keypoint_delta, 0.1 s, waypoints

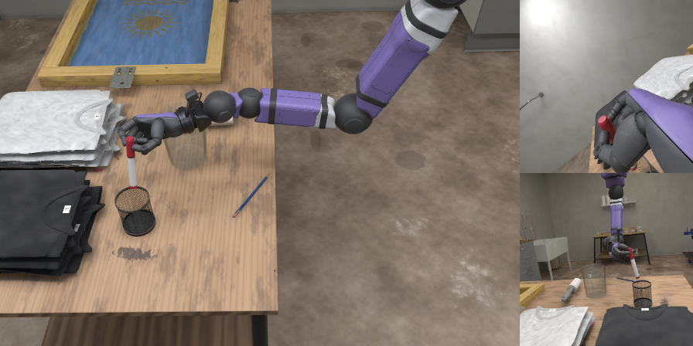R -316 798 852, -49 18 -85, -87 0 50, 0, tips 18 33 104, 19 62 105, 7 32 74, -8 29 68, -17 31 59. Base. Camera 1879, -2 72 70, 100 3 0

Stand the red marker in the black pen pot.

R499545493503501498495501502t500502499i501495498m500499500r500500499l501499501 B500501500
